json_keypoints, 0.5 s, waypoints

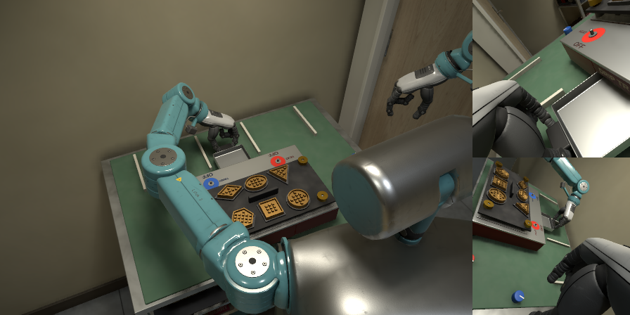R 540 -173 1046, 0 0 -100, 26 97 0, 29, tips 15 16 124, 15 77 126, 6 43 74. L 633 286 864, -13 -7 -99, -36 93 -2, 20, tips 14 -23 124, 14 -70 125, 7 -45 63. Base. Camera -178 259 1683, 68 0 -73, -4 -100 -3
{"right": {"points": [540.0, -172.2, 1166.2, 533.2, -196.3, 1046.3, 546.0, -149.1, 1046.1], "thumb": [15.3, 16.3, 124.3], "index": [15.2, 77.2, 125.6], "middle": [6.1, 43.3, 73.8]}, "left": {"points": [648.8, 294.9, 982.6, 625.5, 305.1, 863.6, 639.9, 267.8, 864.3], "thumb": [14.1, -22.7, 124.1], "index": [14.4, -70.2, 125.2], "middle": [6.8, -45.0, 63.1]}, "base": [0.0, 0.0, 0.000]}

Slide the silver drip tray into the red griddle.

{"right": {"points": [539.7, -172.1, 1166.4, 532.9, -196.2, 1046.5, 545.7, -149.0, 1046.2], "thumb": [15.5, 16.4, 124.4], "middle": [6.1, 43.4, 73.5]}, "left": {"points": [642.5, 289.1, 981.3, 621.7, 291.9, 862.5, 630.5, 268.7, 863.0], "thumb": [19.3, -67.5, 104.2], "index": [23.4, -25.3, 102.1], "middle": [6.8, -45.1, 63.1]}, "base": [-0.2, -0.1, 0.000]}
